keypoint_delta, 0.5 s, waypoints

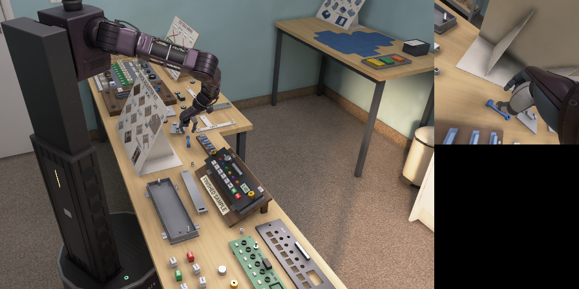R -126 860 1402, 0 100 0, -100 0 -10, 16, tips 12 20 104, 13 59 105, 5 37 62, -8 34 55, -18 32 50. Base. Camera 1707, 0 55 83, 100 0 0

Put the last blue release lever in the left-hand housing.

R499565505504501501495501500t500500500i500500500m500500500r500500500l500500500 B500500500
